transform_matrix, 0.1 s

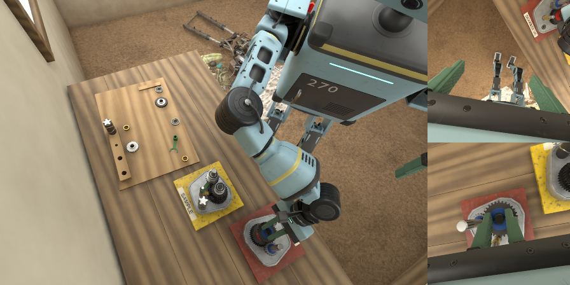R 558 -64 901, 37 -33 -87, -66 -75 0, 22. L 395 177 1181, 0 0 -100, 0 -100 0, 110. Base. Camera 724 -252 1624, -47 -9 -88, -34 93 9
right matrix: 0.649 -0.665 0.371 0.558 -0.576 -0.747 -0.331 -0.064 0.497 0.001 -0.868 0.901; gripper: 0.022
left matrix: 1.000 0.002 -0.001 0.395 0.002 -1.000 0.001 0.177 -0.001 -0.001 -1.000 1.181; gripper: 0.110
base: 0.000 0.000 0.000

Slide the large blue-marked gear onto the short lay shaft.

right matrix: 0.649 -0.664 0.371 0.558 -0.575 -0.748 -0.331 -0.064 0.498 0.001 -0.867 0.877; gripper: 0.001
left matrix: 1.000 0.002 -0.001 0.394 0.002 -1.000 0.001 0.177 -0.001 -0.001 -1.000 1.181
